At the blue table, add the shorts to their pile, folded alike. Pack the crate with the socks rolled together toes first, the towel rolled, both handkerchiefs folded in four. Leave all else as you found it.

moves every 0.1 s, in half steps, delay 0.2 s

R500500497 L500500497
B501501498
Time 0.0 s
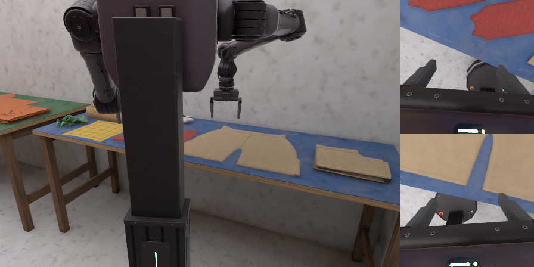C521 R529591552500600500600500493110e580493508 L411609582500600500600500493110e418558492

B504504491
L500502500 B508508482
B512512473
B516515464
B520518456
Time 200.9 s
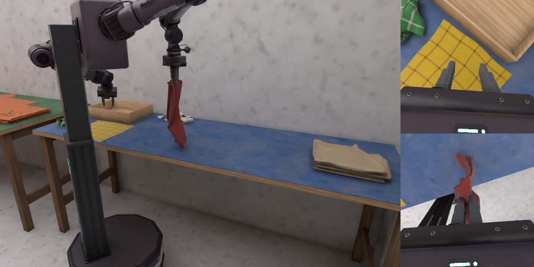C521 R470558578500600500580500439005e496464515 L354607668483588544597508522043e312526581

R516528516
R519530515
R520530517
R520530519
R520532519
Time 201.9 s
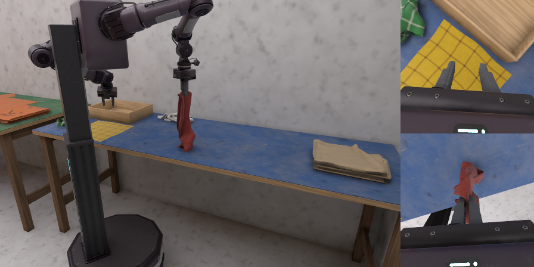C521 R482575589500600500580500439005e499473526 L354607668483588544597508522043e312526581

R530536527
R523530522
R516522516
R508514506
hold
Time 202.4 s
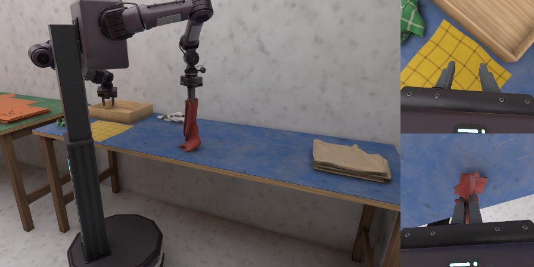C521 R489584596500600500580500439005e499478533 L354607668483588543597508522043e312526581

R498500499
hold
hold
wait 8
R506502492
R517502486
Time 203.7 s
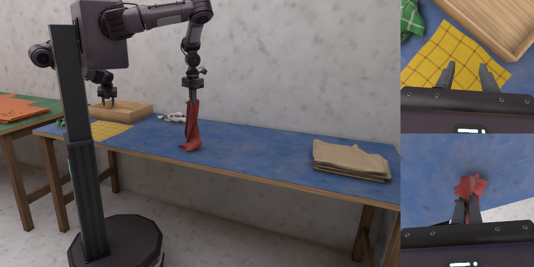C521 R490585596500600500580500439005e499478534 L354607668483588543597508522043e312526581

R528502479
R532502474
R536502472
R536502472e501492477
R536504472
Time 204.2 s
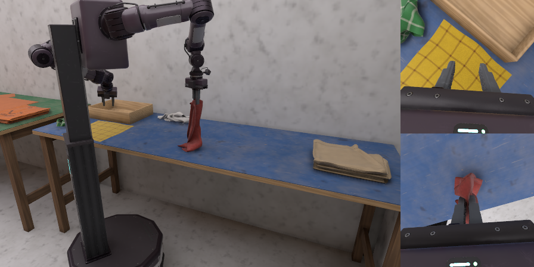C521 R497585592500600500580500439005e500478527 L354607668483588543597508522043e312526581

R534508474500498500500
R533516473500496500500
R534522471500496500500
R533528473500496500500e504526480
R534532474500496497500e504530483
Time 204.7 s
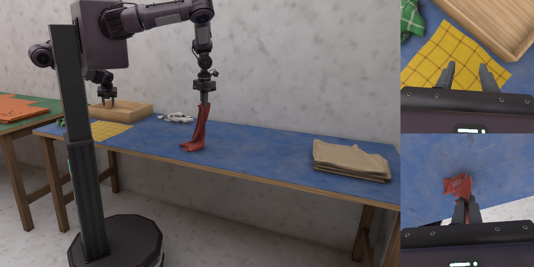C521 R507588584499600500581500441005e500479522 L354607668483588543597508522043e312526581

R533534476500496497500e504532480
R532534477500496500500e503532484
R532534477500494500500e502526488
R531532481501492498500e501516496
R528534482500492500500e502514501
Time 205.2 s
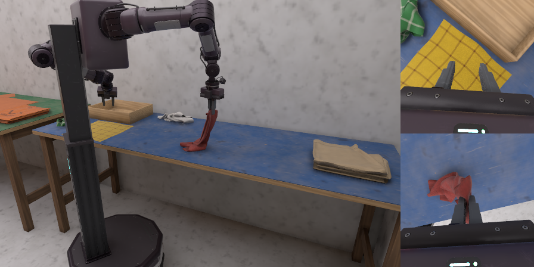C521 R516596578500600500583500445005e501487518 L354607668483588544597508522043e312526581

R528536482500492500500e501526498
R530536483500492500500e501532498
R530536483501492498500
R528538484501492498500
R526538485498492499500
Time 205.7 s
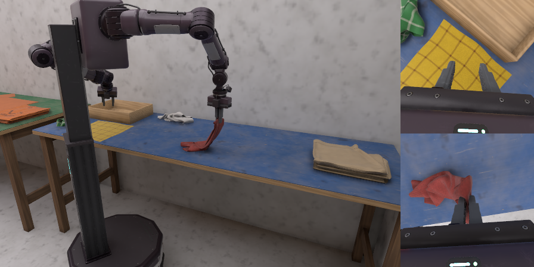C521 R525606573499600500588501452005e501494518 L354607668483588544597508522043e312526581

R519532490498494499500
R514524493501496498500
R507512495
R501504498
hold
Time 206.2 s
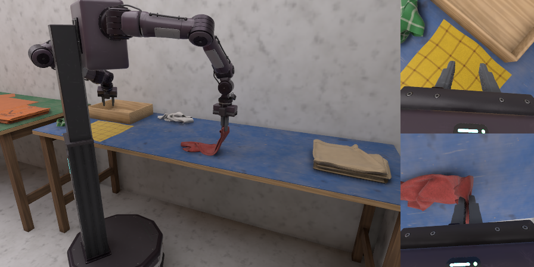C521 R531614570500600500590500457005e501498520 L354607668483588543597508522043e312526581

hold
R498500499
hold
R492494501
R479482506
R467466512
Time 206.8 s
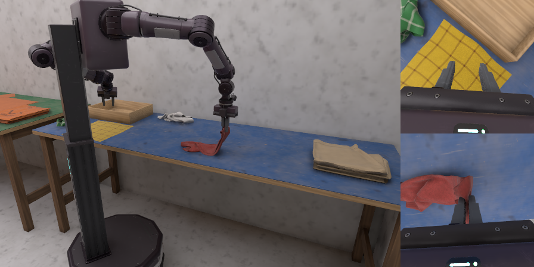C521 R531614570500600500590500457005e501498520 L354607668483588543597508522043e312526581

R452452517499502502500
R444446518
R442444520500502500500e499466489 Le502500501
R445446519500502500500
R445448519
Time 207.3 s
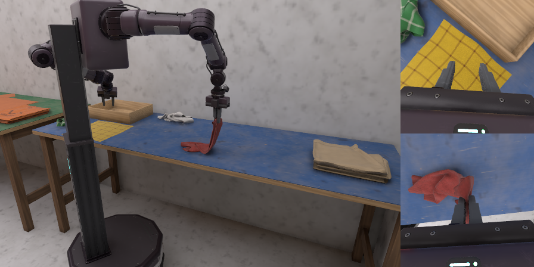C521 R518601575500600500590500456005e501490515 L354607668483588544597508522043e312526581

R445450519500502500500
R446452518500504500500
R446452518
R445452517499502502500
R446452518499502502500e498474512
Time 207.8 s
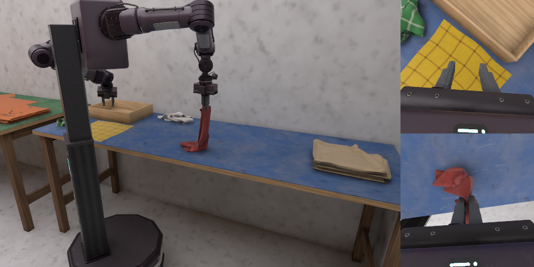C521 R504587580501600500589500453005e501484514 L354607668483588544597508522043e312526581

R446454518e498474512
R446454518500502500500e497474513
R446452518500504500500e496472517
R445450519e492458525
R446450518e491456524
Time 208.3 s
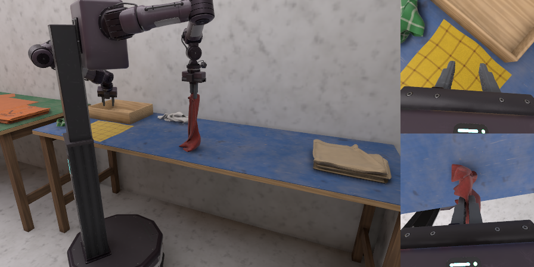C521 R489573585500600500587500451005e500477518 L354607668483588544597508522043e312526581

R445452517500502500500e488456524
R446456515e484452526
R449458515499502502500e487462525
R450462516499504502500e491470521
R453468516
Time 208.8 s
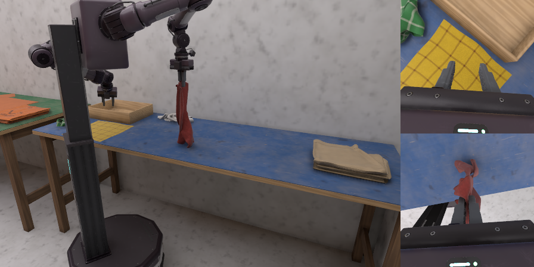C521 R475560590500600500587500450005e497465525 L354607668483588543597508522043e312526581

R456474516500502500500
R459482513
R463488511
R465492510
R465496510502502501500
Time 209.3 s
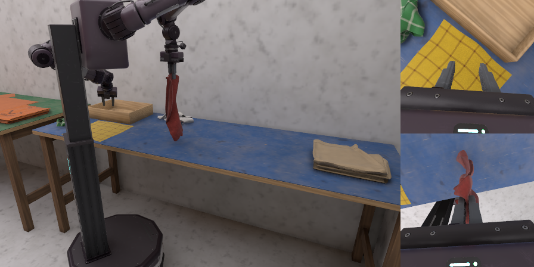C521 R463553594500600500586500449005e494461532 L354607668483588543597508522043e312526581

R467496509
R470496509
R470498509
R472500508
R478500505
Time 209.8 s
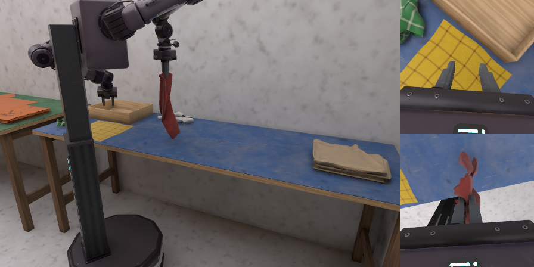C521 R455551597500600500585500448005e493461538 L354607668483588544597508522043e312526581

R485500503
R489500501
hold
R498502499
hold
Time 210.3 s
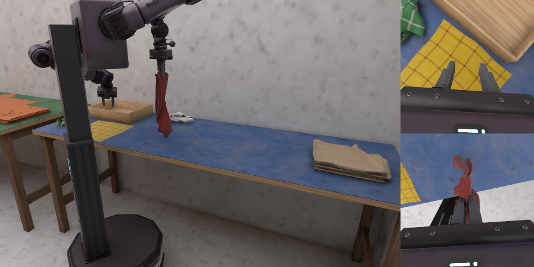C521 R451551599500600500585500448005e492461541 L354607668483588543597508522043e312526581

hold
hold
hold
hold
hold
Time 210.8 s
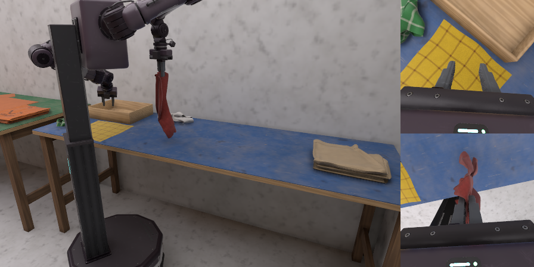C521 R451551598500600500585500448005e492461541 L354607668483588543597508522043e312526581

hold
hold
hold
hold
hold
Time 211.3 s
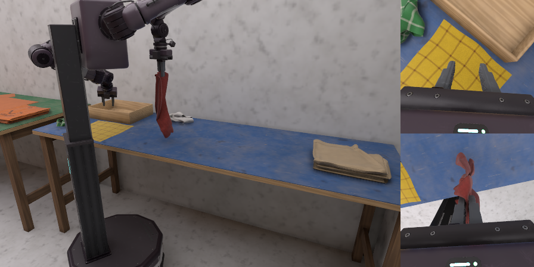C521 R451551598500600500585500448005e492461541 L354607668483588543597508522043e312526581

hold
hold
hold
hold
hold
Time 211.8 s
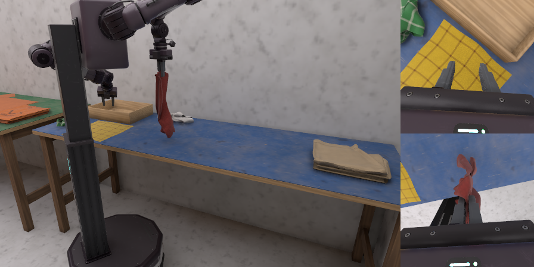C521 R451551598500600500585500448005e492461541 L354607668483588543597508522043e312526581

hold
hold
hold
hold
hold
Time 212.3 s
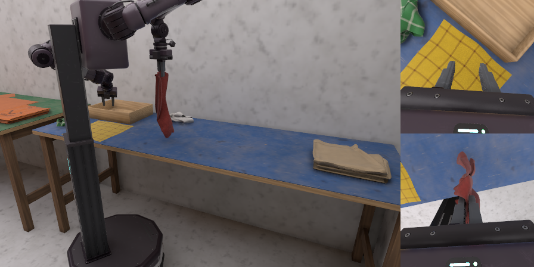C521 R451551598500600500585500448005e492461541 L354607668483588543597508522043e312526581

hold
hold
hold
hold
hold
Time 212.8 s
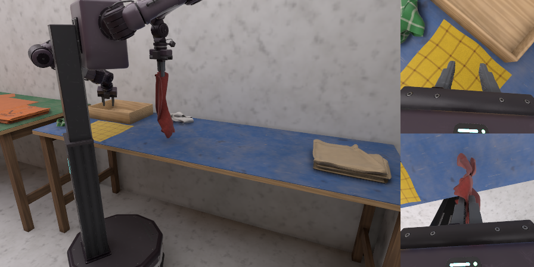C521 R451551598500600500585500448005e492461541 L354607668483588543597508522043e312526581

hold
hold
hold
hold
hold
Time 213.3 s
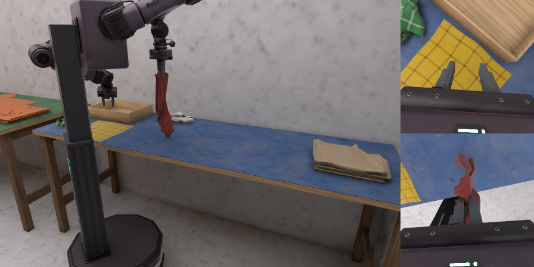C521 R451551598500600500585500448005e492461541 L354607668483588543597508522043e312526581

hold
hold
hold
hold
R501506498
R501512498
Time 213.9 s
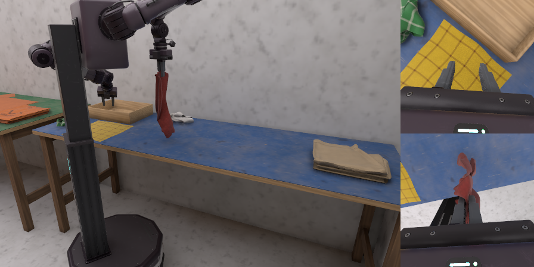C521 R451551598500600500585500448005e492461541 L354607668483588543597508522043e312526581

R504518498
R508524496e502506501
R514526496e503504497
R517528496
R522530492
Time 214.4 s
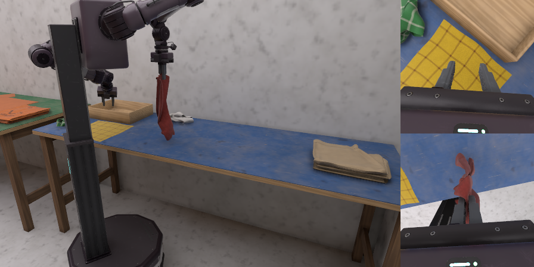C521 R453556598500600500585500448005e493462541 L354607668483588543597508522043e312526581

R528532492500498500500
R532532490
R536532488
R537534486
R537536486
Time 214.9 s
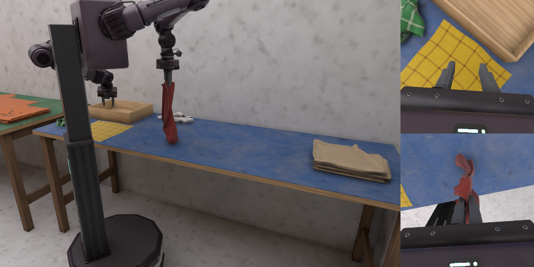C521 R461564596499600500586500449005e496467537 L354607668483588543597508522043e312526581

R535536490501498498500
R535536490
R535536490500498500500
R535538490500496500500e504514493
R536540491e504512493
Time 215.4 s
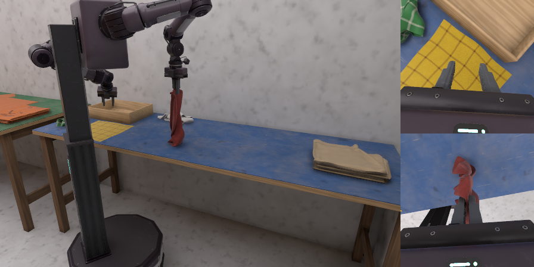C521 R471574593500600500587500450005e498473533 L354607668483588543597508522043e312526581

R536540491501496498500
R536540488500496500500
R537542489500496500500
R536542491
R536542491501496498500
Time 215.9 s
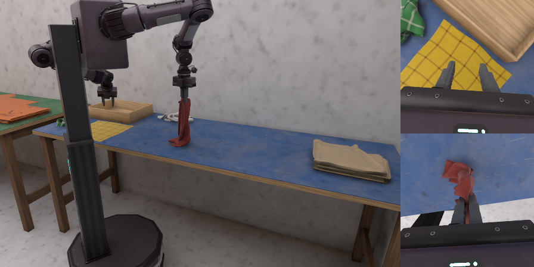C521 R482585591500600500589500454005e499478530 L354607668483588543597508522043e312526581

R536540488
R536540488500496500500e503514497
R537540489500496500500
R537540489500494500500e503526497
R537540489501494498500e503538490
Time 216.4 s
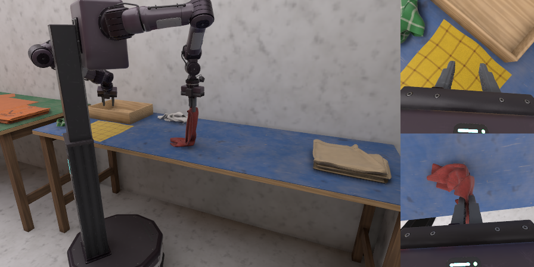C521 R492596588500600500590500457005e500483529 L354607668483588543597508522043e312526581

R536540488501496498500e504542483
R536538488500496500500e503542487
R537538489500494500500e500540487
R537538489501494498500e499536489
R537538486501494498500e500530497
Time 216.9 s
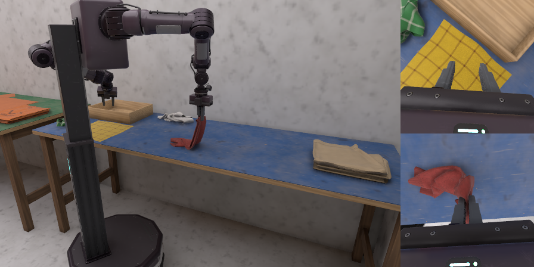C521 R503607585499600500592500462005e501494526 L354607668483588544597508522043e312526581

R539538488500494500500
R536536488500496500500
R530528491501496498500
R519522492
R508512496
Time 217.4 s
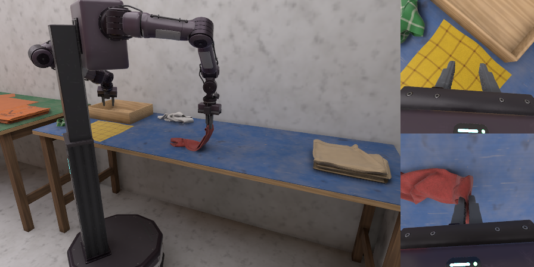C521 R513617582500600500594500466005e501500526 L354607668483588543597508522043e312526581

R501504498
hold
hold
R498500499500498500500
hold
R498502499
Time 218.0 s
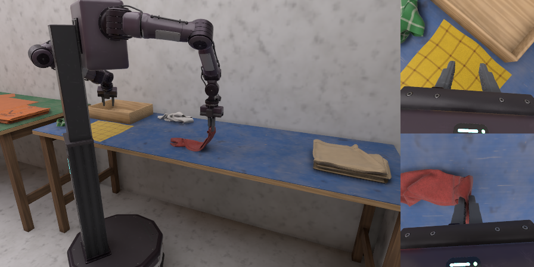C521 R515618582500600500594500467005e501501527 L354607668483588543597508522043e312526581

R505514497498500499500
R512526495498500496500
R519538492498500493500
R525546492498500490500
R521544494498500490500e491536511
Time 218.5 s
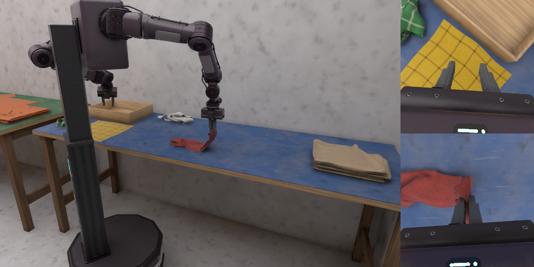C521 R517623581502600499594497467005e500504529 L354607668483588543597508522043e312526581

R514536493498500490500e492532506
R505526497496500483500e492526506
R501520498492500478500e492524506
R497514500492500475500e493520512
R494512501490500474500
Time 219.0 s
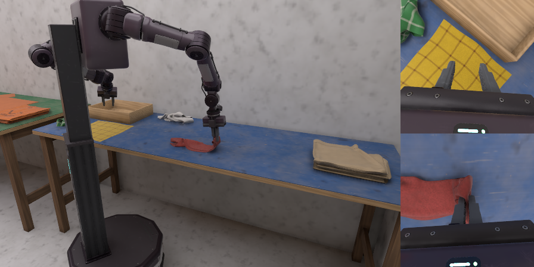C521 R521632580515599495593484467005e497512531 L354607668483588544597508522043e312526581

R494510501490500474500
R496512499490500474500
R494510501490500474500
R494508501490500474500
R494508501490500474500
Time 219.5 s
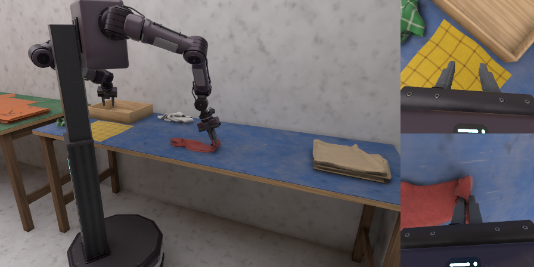C521 R520635580538591486586459470005e494517538 L354607668483588543597508522043e312526581

R493510502490498474500
R493508502492498472500
R492506501492500472500e471540523
R492506501490500474500
R492508501490500474500
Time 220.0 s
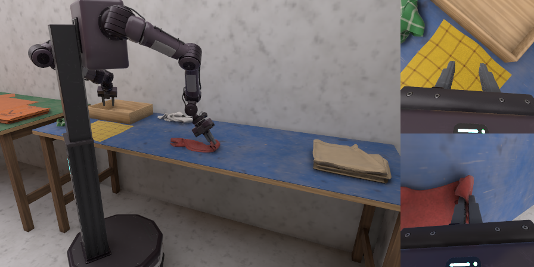C521 R519637581560578479573437474005e488526547 L354607668483588543597508522043e312526581

R490506502490500474500
R489504501492500475500
R490504502494500479500
R492504501494500485500
R496502499496500492500
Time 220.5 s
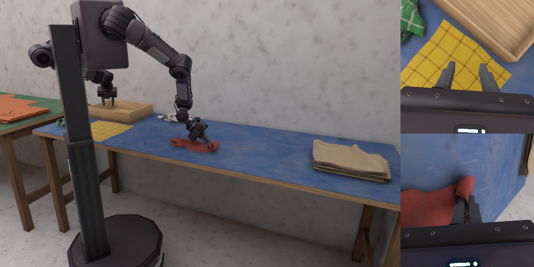C521 R516638582575560474557420480005e476536555 L354607668483588543597508522043e312526581

hold
hold
R494504501
R490506502
R492504501
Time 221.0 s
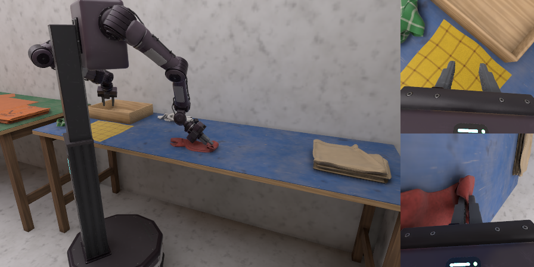C521 R516638582577557473554418481005e474538556 L354607668483588543597508522043e312526581

hold
hold
R500502500
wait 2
R500500497501500498508
R501498498501500498510
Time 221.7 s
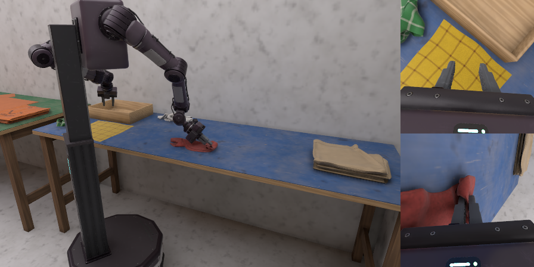C521 R515639582577557473554418481005e473538557 L354607668483588543597508522043e312526581

R504496498500500500505
R503496497500500500512
R503498497
R500500497500500500506
R498500499
